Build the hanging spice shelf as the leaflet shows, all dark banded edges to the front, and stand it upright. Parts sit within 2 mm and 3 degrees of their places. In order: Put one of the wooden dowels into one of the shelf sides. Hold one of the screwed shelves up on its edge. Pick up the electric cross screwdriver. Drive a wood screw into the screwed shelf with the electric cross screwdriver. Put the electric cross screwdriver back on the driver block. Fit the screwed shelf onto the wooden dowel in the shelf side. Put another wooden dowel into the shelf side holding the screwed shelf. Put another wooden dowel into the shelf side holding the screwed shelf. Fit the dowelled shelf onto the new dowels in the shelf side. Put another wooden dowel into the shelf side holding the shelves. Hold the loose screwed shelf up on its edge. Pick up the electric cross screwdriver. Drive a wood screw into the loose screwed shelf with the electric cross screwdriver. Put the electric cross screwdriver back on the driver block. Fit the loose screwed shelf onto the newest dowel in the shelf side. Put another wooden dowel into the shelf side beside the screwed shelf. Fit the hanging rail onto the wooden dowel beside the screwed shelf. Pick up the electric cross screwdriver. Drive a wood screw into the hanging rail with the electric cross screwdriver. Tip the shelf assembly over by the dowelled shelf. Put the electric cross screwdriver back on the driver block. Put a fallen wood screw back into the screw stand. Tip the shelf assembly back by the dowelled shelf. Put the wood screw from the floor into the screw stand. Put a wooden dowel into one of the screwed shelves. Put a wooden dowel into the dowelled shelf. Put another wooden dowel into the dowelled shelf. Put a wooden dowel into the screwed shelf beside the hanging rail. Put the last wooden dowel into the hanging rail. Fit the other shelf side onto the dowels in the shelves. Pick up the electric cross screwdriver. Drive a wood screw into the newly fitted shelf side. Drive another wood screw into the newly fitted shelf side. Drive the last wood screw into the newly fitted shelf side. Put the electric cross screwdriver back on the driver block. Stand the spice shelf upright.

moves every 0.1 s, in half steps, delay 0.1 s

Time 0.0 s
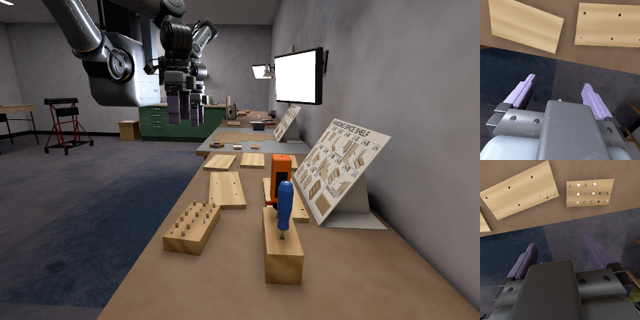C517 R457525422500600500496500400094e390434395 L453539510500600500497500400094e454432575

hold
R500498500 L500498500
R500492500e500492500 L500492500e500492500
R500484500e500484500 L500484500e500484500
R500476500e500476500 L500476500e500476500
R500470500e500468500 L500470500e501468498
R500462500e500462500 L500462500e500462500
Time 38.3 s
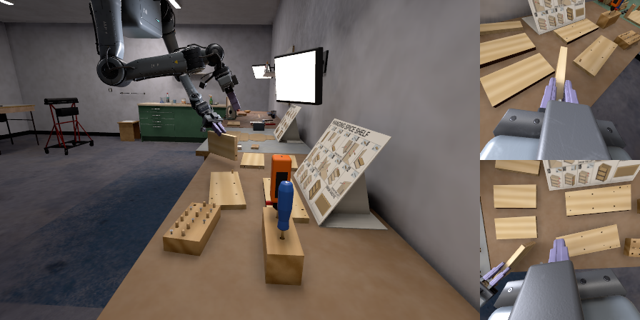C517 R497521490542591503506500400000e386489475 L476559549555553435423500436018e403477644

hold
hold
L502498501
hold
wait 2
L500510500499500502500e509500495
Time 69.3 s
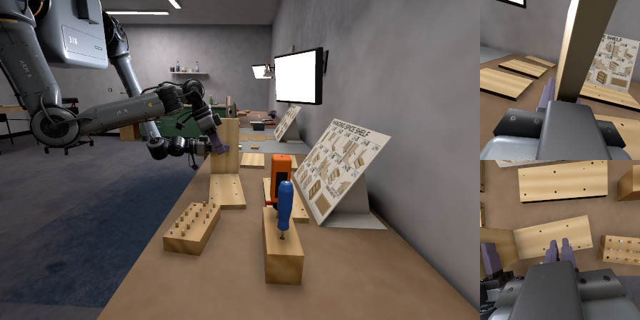C517 R487552441545589504508501400025e385527398 L488560495599502511511500401022e380527540

R543480412501506494538
R543480412501506494500
R543482412501506494500
R543482414501506494500
R541482413500506496500
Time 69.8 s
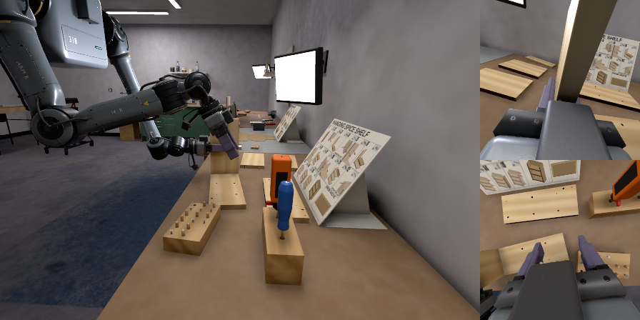C517 R499547417550586503503501400070e387526400 L488560495599502511511500401022e380527540

R543482414500506496500
R545480413501506494500
R543482412501506494500
R541482413501506494500
R541482413501506494500
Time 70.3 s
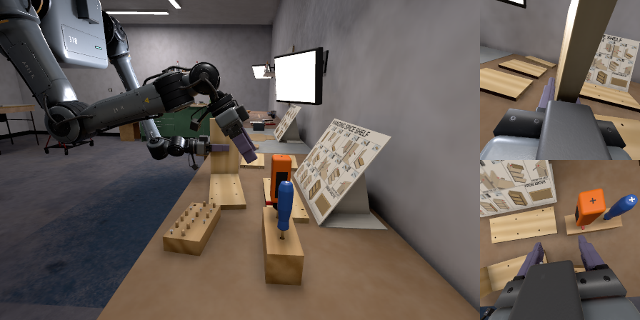C517 R511542392554584501497502400070e396523401 L488560495599502511511500401022e380527540

R538482419500506496500
R524488449499504497500
R508496482
hold
hold
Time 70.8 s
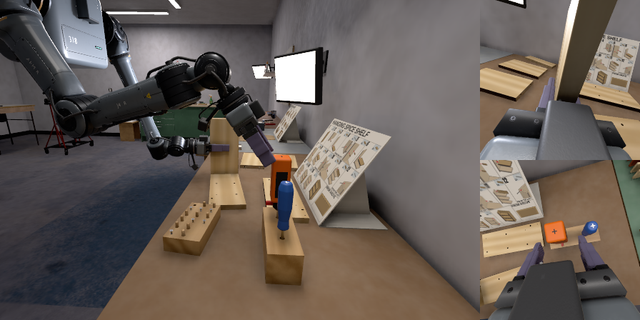C517 R517539379557582499494503400070e402520398 L488560495599501511511500401022e380527540

hold
hold
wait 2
R517522506498516499500
R534546507497530501500
R539560501497522501500
